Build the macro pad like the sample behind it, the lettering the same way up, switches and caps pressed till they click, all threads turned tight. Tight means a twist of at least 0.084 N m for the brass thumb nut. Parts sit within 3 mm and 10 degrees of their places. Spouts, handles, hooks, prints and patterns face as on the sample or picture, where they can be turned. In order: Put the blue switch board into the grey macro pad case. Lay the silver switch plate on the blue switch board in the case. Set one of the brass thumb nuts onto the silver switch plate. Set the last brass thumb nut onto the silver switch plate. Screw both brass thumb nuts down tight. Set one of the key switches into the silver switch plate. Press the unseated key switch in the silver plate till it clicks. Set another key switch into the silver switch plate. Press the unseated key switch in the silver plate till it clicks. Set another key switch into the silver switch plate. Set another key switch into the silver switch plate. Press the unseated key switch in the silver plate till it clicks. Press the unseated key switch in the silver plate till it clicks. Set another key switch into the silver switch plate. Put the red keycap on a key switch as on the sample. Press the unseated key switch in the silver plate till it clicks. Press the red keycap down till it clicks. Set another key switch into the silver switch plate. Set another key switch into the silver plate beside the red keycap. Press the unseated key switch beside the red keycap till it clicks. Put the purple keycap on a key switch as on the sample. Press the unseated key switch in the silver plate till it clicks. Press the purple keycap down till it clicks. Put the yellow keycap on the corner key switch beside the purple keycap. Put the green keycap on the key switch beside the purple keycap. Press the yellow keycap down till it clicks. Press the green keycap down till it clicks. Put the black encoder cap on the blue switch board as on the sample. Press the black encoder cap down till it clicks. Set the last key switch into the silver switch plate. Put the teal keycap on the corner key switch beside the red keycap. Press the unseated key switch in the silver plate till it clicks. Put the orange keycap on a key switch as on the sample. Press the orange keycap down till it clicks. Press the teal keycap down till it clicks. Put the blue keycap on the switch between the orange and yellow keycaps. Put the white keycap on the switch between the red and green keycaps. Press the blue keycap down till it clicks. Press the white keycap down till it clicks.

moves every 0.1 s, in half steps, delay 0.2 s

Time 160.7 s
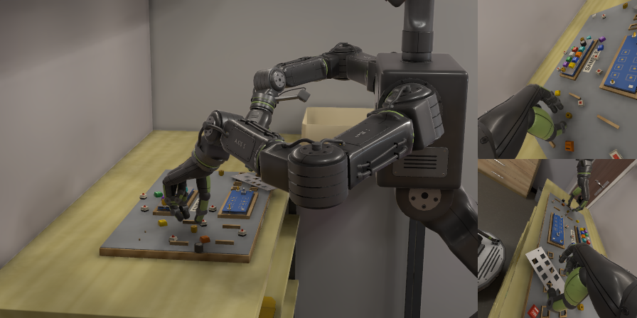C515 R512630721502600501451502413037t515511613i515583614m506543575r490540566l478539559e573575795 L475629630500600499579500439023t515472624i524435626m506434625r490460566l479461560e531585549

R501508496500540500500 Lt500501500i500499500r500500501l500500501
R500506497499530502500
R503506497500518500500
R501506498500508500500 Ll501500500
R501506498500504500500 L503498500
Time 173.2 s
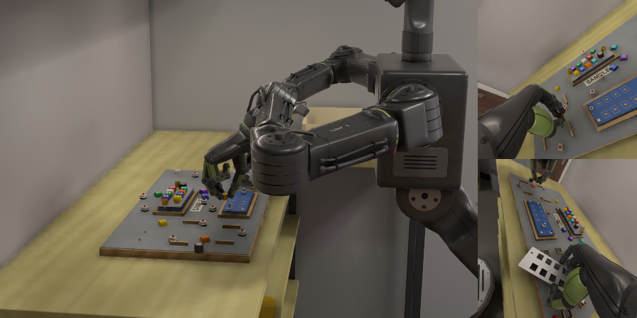C515 R511638720506600492421500439029t517517607i516577608m506545563r490543556l478542551e575577796 L492620642499600500600501492005t516465624i524446625m506444625r490458558l478459553e517584564

R503498500495500496500
hold
R501498498
hold
R501496496 L501498496t500493498i499504498m500504498
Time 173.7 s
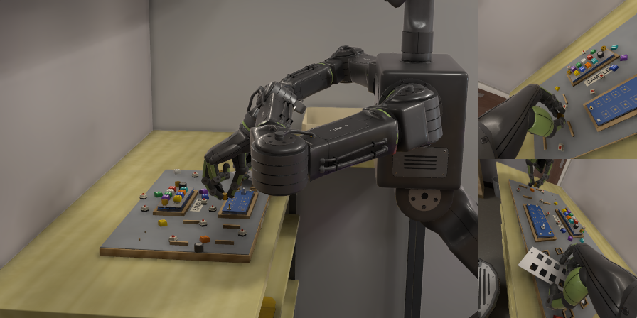C515 R511638720510599488421500439029t517517607i516577608m506545563r490543556l478542551e575577796 L492620642499600500600501492005t516465624i524446625m506444625r490458558l478459553e517584564

R499488489502504501500 L500496482t501489497i498506498m500506497r499499499l500500499
R497478479502510501500 L498496465
R495474465501516498500 L495498446r500499498
R492474454501522498500 L491498430l500500499
R489476444500526500500 L490496424
R489478436500530500500e428490471 L491498430
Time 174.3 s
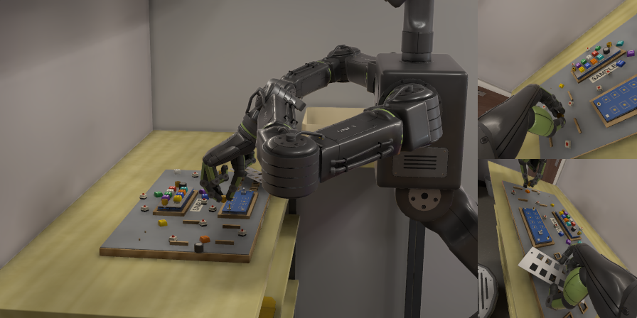C515 R510634715509599488417500445029t517517607i516577608m506545563r490543556l478542551e572576795 L491620635499600500600501492005t516464624i524446625m507444625r490457557l478459552e522584557

R488482430501534498500 L495498449
R485484425501538498500 L497498469
R483486418498542499500 L499500486
R482490415498544499500 L499502494498500499500
R484494419500542500500e402496402 L501500498
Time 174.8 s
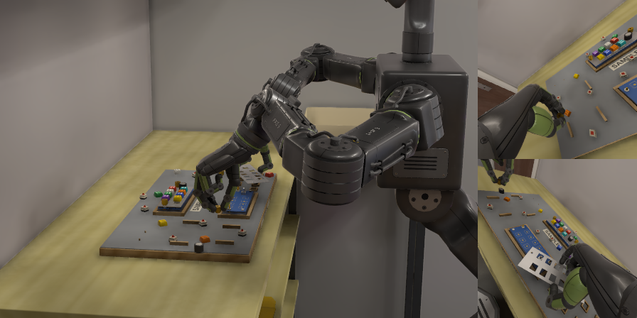C515 R505629698505599487404501472029t517517607i516577608m506545563r490543556l478542551e550574784 L489620619499600500600501492005t516464624i524446626m507444625r490457556l478459551e537582544

R487496429500536500500
R491502448500526500500
R497506469500518500500
R500514487
R501518498
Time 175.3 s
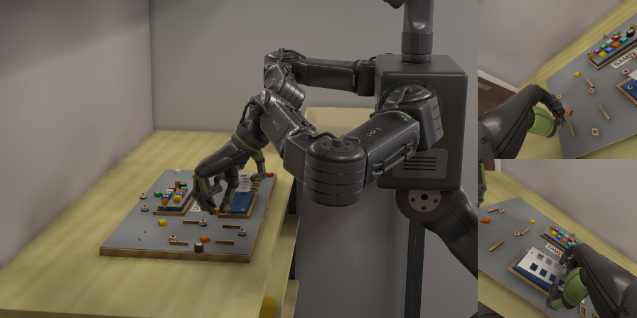C515 R500628677500599486400501506029t517517607i516577608m506545563r490543556l478542551e527575760 L489620618500600499600500492005t516464624i524446626m507444625r490457556l478459551e537582544

R502514501
R502506501
hold
hold
hold
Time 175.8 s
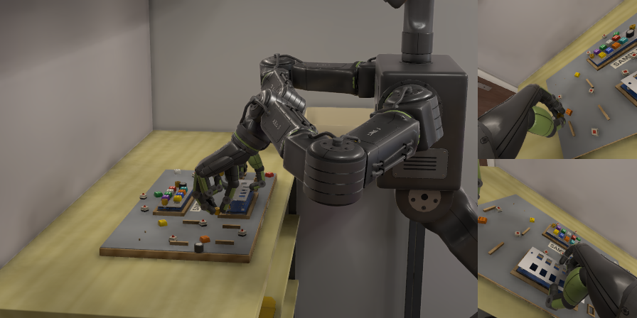C515 R500632676500599486401501510029t517517607i516577608m506545563r490543556l478542551e525577757 L489620618500600499600500492005t516464624i524446626m507444625r490457556l478459551e537582544

hold
hold
hold
R502498504
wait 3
R503502503498502499500
R503508503
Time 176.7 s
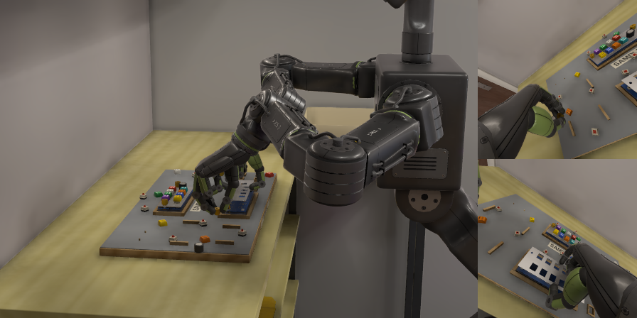C515 R500632676500599486401501510029t517517607i516577608m506545563r490543556l478542551e525577757 L489620618500600499600500492005t516464624i524446626m507444625r490457556l478459551e537582544

R502510501
R502508501
R503506503
R503506503
R502508501
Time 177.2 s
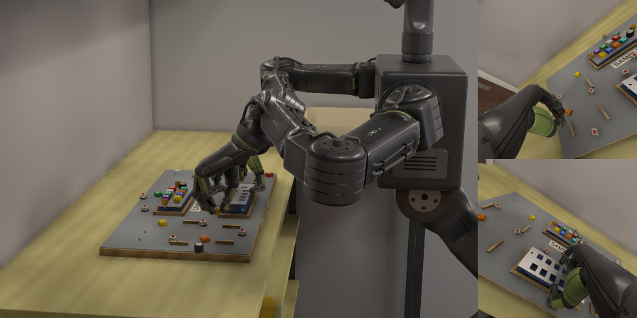C515 R500634676500599485401502511029t517517607i516577608m506545563r490543556l478542551e525579757 L489620618500600499600500492005t516464624i524446626m507444625r490457556l478459551e537582544

R502512501
R502510501
R503504503
hold
hold
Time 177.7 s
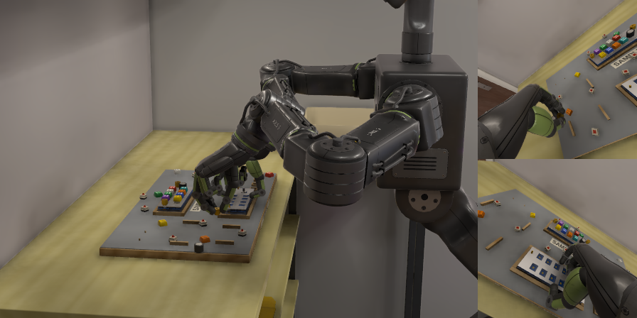C515 R500637676500599485401502511029t517517607i516577608m506545563r490543556l478542551e525581757 L489620618500600499600500492005t516464624i524446626m507444625r490457556l478459551e537582544

R502500501
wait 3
R502496501t500507498i501493498m500499501l501499501
R502492501t499503501i500497502m500499504r500498503l501498503e498486499
R503488500t499495506i499505507m500500507r500498507l501498506e498488499
R503488500t499495503i499505504m500498508r500498508l501498507e498492499
R502488501t499492506i500510507m500499507l500499505
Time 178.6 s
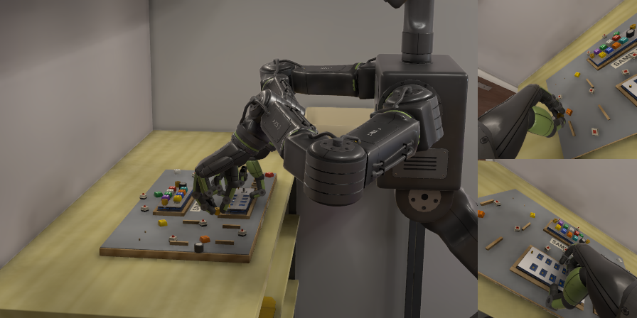C515 R500636676500599485401502511028t516517608i516577608m506545564r490543557l478541552e525580757 L489620618500600499600500492005t516464624i524446626m507444625r490457556l478459551e537582544

R502484504500498500500t499496504i500505505r500499503 L503498505
R499480517502488501500i500503503l500500501 L503496521e481498513
R495480535503478500500t500499502i500499500r500500501 L507498542e463500526
R489482554503466500500 L512498567t500489497i499505498e439508551
R487484565503456500500 L513500587e424514569
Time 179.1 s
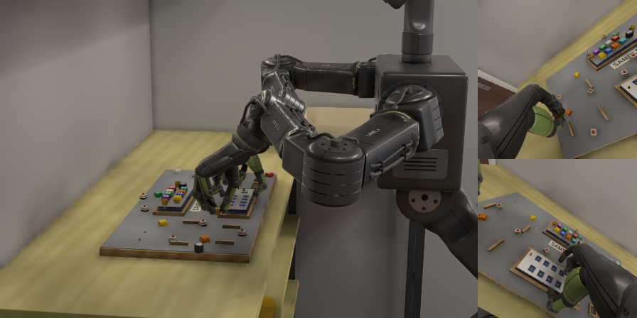C515 R500633677501599486400502507040t515510615i515586618m506543574r490540565l478539559e526577759 L489620620500600499600500492005t516464624i524446626m507444625r490457556l478459551e535582545

R485484571504450501500 L516502599e417512590
R485484571504450501500 L515502604e421510598
R486486567503454503500 L516504597
R487486562503456503500 L513506584
R488486558503456503500 L511508561
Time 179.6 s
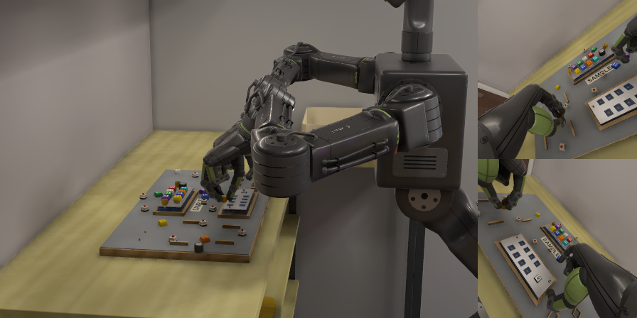C515 R496629694506599491406503467040t515509617i515585617m506543574r490540566l479539559e543572779 L492621643500600499600500492004t516464624i524446625m507444625r490457556l478459551e516585565

R487484557502458504500 L508512538
R488486555503460505500 L504516517502500501500
R489488554505460504500 L503518503
R489490556503456503500 L501512498
R487490559503454503500 L501506498
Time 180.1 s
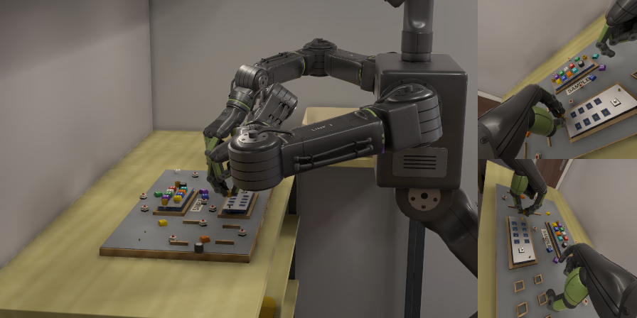C515 R493626711507600495426502433040t515509617i515585617m506543574r490540566l479539559e555571788 L494624658499600499600501492004t516464624i524446625m507444625r490457556l478459551e508588581

R486492564503454505500
R489492566503452505500
R489492563501452506500
R488492558501454506500
R493494543502466504500e484498492 L501498496
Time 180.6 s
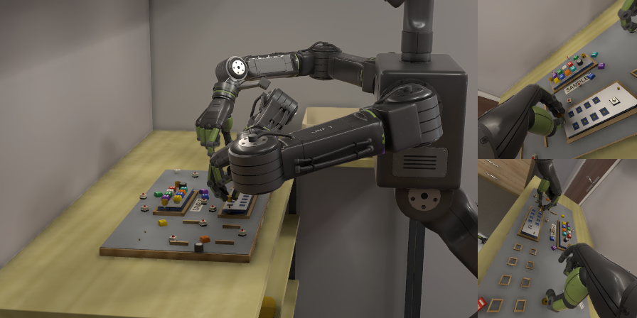C515 R489624728505600500460501408040t515509617i515585617m506543574r490540566l479539559e558574789 L494626658499600499600501492004t516464624i524446625m507444625r490457556l478459551e508589581

R497496526502478501500
R498498512
R500500503502496501500
R500498500
hold
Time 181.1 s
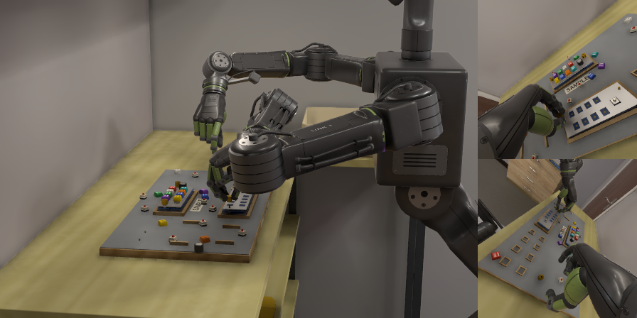C515 R487623739503600499487500401040t515509617i515585617m506543574r490540566l479539559e555575788 L494626658499600499600501492004t516464624i524446625m507444625r490457556l478459551e508589581

hold
hold
hold
R501498496
R502498494 L501498496
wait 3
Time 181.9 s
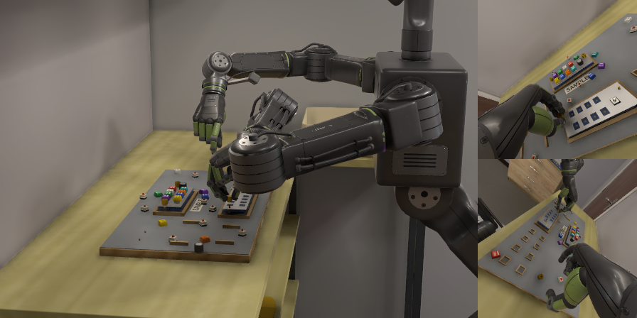C515 R486623739502600500487500401040t515509617i515585617m506543574r490540566l479539559e555575788 L494626658499600499600501492004t516464624i524446625m507444625r490457556l478459551e508589581

Rt500499500i500501501m500500501
Rt501495504i501506505m500501512
Rt501488507i504514507m499514535
Rt500483506i505517505m499537546
Rt499486503i506513502m501557536
Rt502491500i505506500m501547516 Lt500489496m499505498
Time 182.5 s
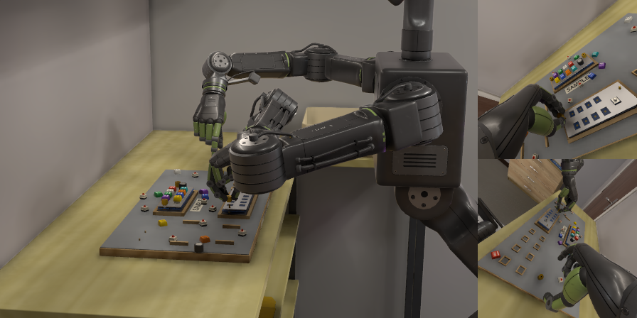C515 R486623739502600500487500401058t516500622i517596624m505549600r490540566l479539559e555575788 L494626658499600499600501492004t516464624i524446625m507444625r490457556l478459551e508589580

Rt500496499m501528502
hold
hold
R501502498500496500500t499511501i500485501m500488500
R503508497500492500500t500517501
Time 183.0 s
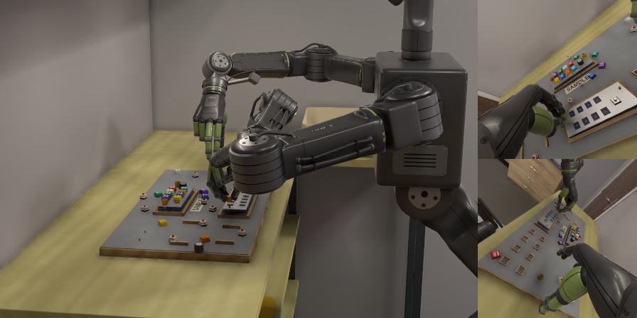C515 R486623739502600500487500401096t516488623i523606624m506605625r490540566l479539559e555575788 L494626658499600499600501492004t516464624i524446625m506444625r490457556l478459551e508589580

R501510496500488500500t500515501i500487500m500488500
R501510496500484500500t500513500i500489500m500488500
R501510496503480500500t500514500i500488500m500488500
R501510496503480500500t500514500i500488500m500488500
R501510496500482500500t500511500i500488500m500488500
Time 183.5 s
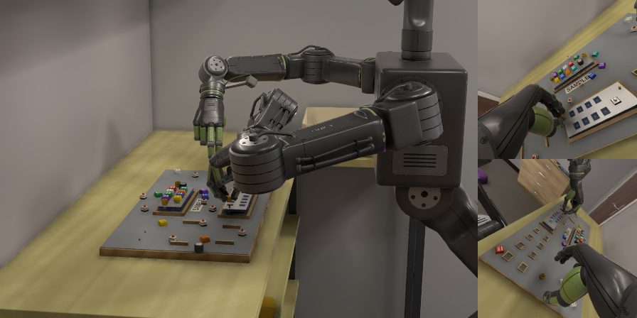C515 R486626738502600500498500400064t515508624i523585625m506587625r490540566l479539559e553576786 L494626658499600499600501492004t516464624i524446625m506444625r490457556l478459551e508589580

R503510497500484500500t500509500i500488500m500488500
R503510497502488501500t500509500i500490500m500488500
R503508497t500508500m500495500
R501506498500498500500t500503500m500495500
R501506498500498500500t500499500m500499500
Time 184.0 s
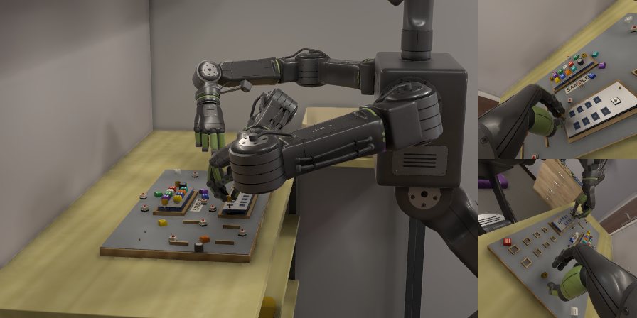C515 R486629738502600501513501401028t515525624i523567626m506568625r490540566l479539559e549578784 L494626658499600499600501492004t516464624i524446625m506444625r490457556l478459551e508589580

Rt500504499i500497499m500496499r500500499l500500499
Rt499500500i500499500m500499500r499500500l501500500
Rt500504499i500498499m500498499r500500499
Rt500506498i500498499m500497499r500500497l500500498
Rt500500501i500501500m500501500r500500501l500500501
Rt500498501l500500501
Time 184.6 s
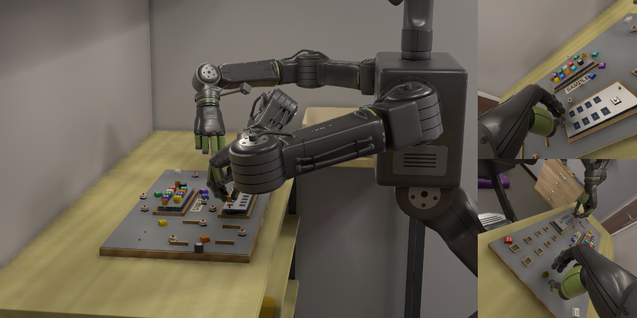C515 R486631738502600501514501401020t515529624i523563625m506564625r490540565l479539559e549579783 L494626658499600499600501492004t516464624i524446625m506444625r490457556l478459551e508589580

Rm500502501r500500502
hold
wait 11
R513508500500498500500
R522518502
R517522501
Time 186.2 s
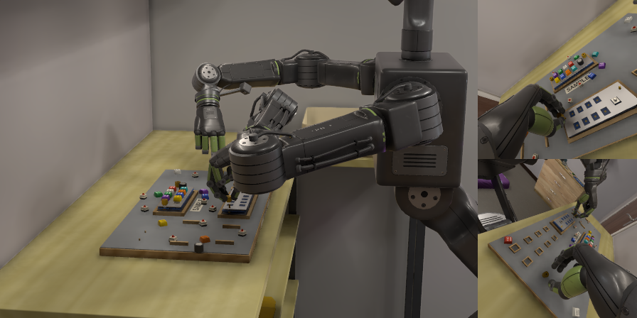C515 R486631738502600501514501401022t515529624i523565625m506565625r490540566l479539560e549579783 L494626658499600499600501492004t516464624i524446625m506444625r490457556l478459551e508589580

R508520499t500505500i500496500m500495500
R504514498
R501506498t500505500m500495500
R500500497t500505500i500496500m500495500
Rt500504500m500495500
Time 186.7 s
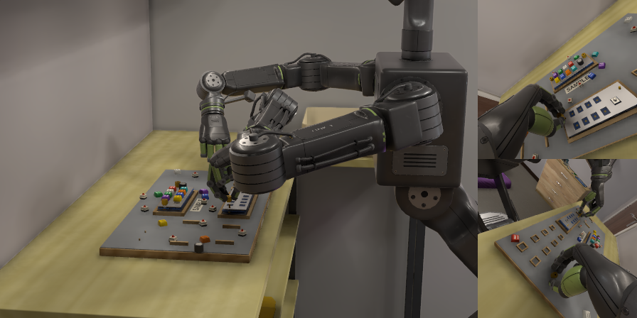C515 R489636738502600501515500401015t515532624i523562625m506562625r490540566l479539560e551581785 L494626658499600499600501492004t516464624i524446625m506444625r490457556l478459551e508589580

R501498498t500504500i500496500m500495500
Rt500499500i500496501m500500499
Ri500495500m500501499
R501496498t500505499i500500499m500497499
R501488498t500510497i500499498m500495499r500500498l500500498
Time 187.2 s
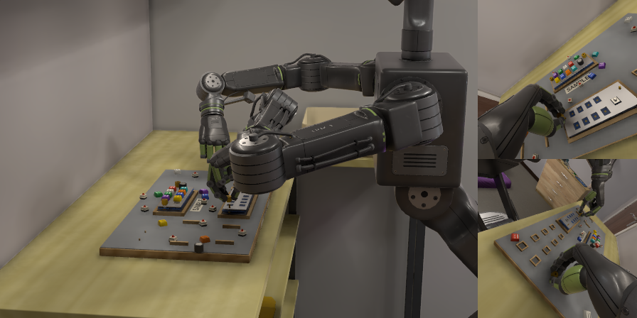C515 R489637738502600501515500401007t515535625i524558626m506557626r490540566l479539560e551581785 L494626658499600499600501492004t516464624i524446625m506444625r490457556l478459551e508589580

R502476494502498501500t500508498i500501499m500496499r500500497
R505472481500486503500i499498500r500500497l501500497
R511472462500472500500i499497499r500500497
R514474439498454499500m500496498l501501498
R519474422500440500500r500501498l500501498e445488457
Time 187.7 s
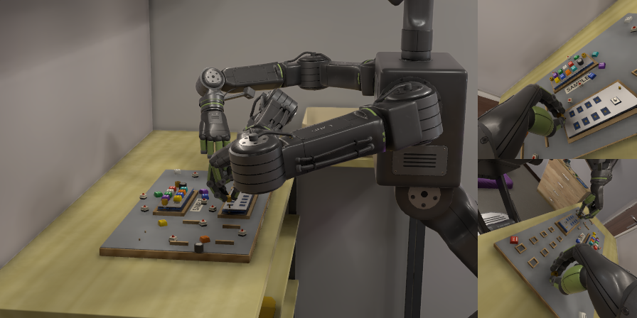C515 R490633737501600501519501402006t516537624i524558625m506557626r490540564l479539557e550580784 L494626658499600499600501492004t516464624i524446625m506444625r490457556l478459551e508589580

R522476411500430500500r500501498e435488443
R524478406500426500500e430490431
R524482403500424500500e430490421
R523486404500426500500m500496498r500501499l500500499
R522488411500432500500t500507498m500495498r500501498
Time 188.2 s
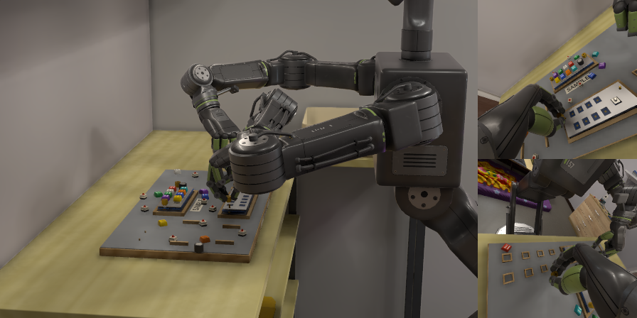C515 R494627716501600501569500428006t516536624i524557625m506557625r490541560l479540555e535578771 L494626658499600499600501492004t516464624i524446625m506444625r490457556l478459551e508589580

R520492423500440500500l500501498
R515496445500456500500t500508498e469486440
R510504466500474500500r500501499e481480461
R506512487500488500500e491490482
R503516497
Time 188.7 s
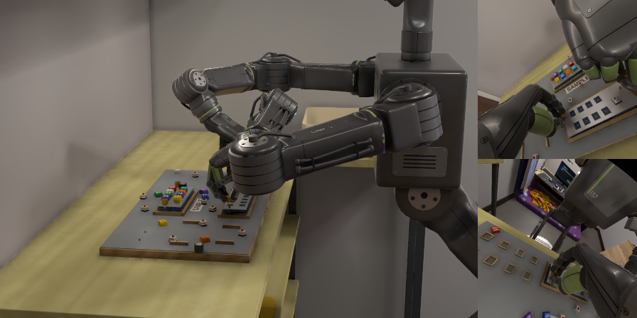C515 R499625694501600501598499479005t516537625i524557625m507556625r490542558l478541553e522575750 L494626657499600499600501492004t516464624i524446625m506444625r490457556l478459551e508589581

R502514501
R502506501
hold
R503498500
hold
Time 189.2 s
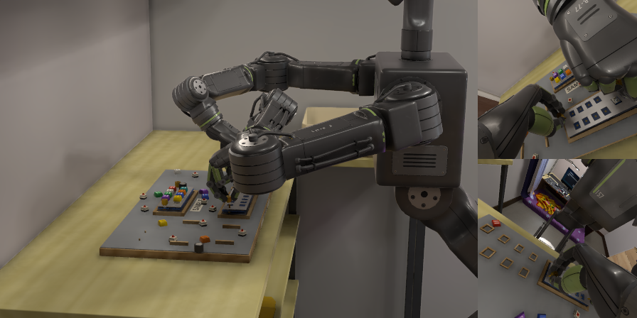C515 R499628693501600501599499485005t516537625i524557625m507557625r490543558l478541553e521575748 L494626658499600500600501492004t516464624i524446625m506444625r490457556l478459551e508589580

hold
hold
hold
R502498501
R502498504
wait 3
R501504498t500511496i499496499m499492496 L503502503i498507497m500506497
R501508498t500514495i499494498m499491496r499500499l500500499 L506504505t500489496
R501508498r499500498 L506506502
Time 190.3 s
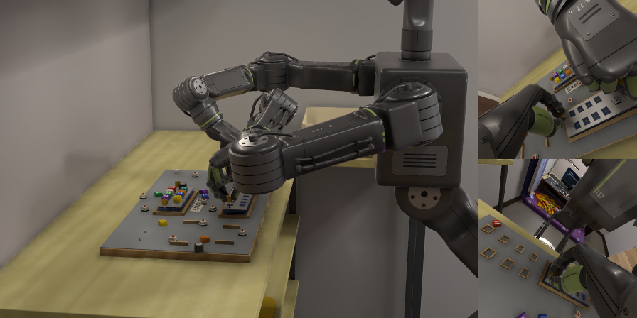C515 R499628693501600501599499485005t516537625i524557625m507557625r490543558l478541553e521575748 L494626657499600500600501492004t516464624i524446625m506444625r490457556l478459551e508589580

R503506500l500501499 L503508500t501488496i499506498
R503506500 L503508500
R503506500t499509497i499496499m500494497r500501499 L503506500
R502506501 L502504501
R502504501500504500500 L502502501500504500500
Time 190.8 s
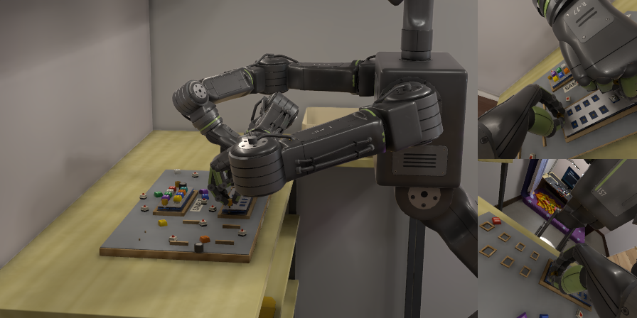C515 R499630693501600501599499485004t516538624i524557625m506556625r489543556l478542551e521576748 L494629658499600499600501492004t515464624i524446625m506444625r490457556l478459551e508590581

R502500501500524500500 L502500501500524500500
R502500501500548500500t499511497m500493497e514502533 L503500500500548500500
R502500501500576500500t499512496i499495498m500492496 L503500500500574500500
R502500501502594501500t499514495i499494498e539500572 L503500500500592500500
R503500503500594500500m499492496 L503500500500592500500
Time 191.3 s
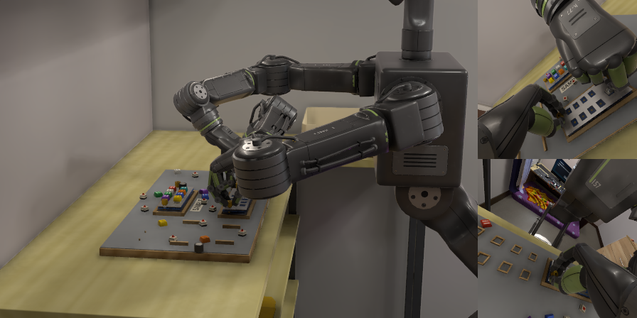C515 R499631693502600501594499467004t516537624i524557625m506556625r490543556l478542551e522577752 L494629658499600499597501474004t515464624i524446625m506444625r490457556l478459551e511589576

R503500503499588502500 L503500500500586500500
R503500503499580502500e544492560 L501500498501580498500
R502500501500576500500 L501500498501574498500
R502500501500574500500 L501498498503572500500
R502500501500572500500 L500500500500572500500
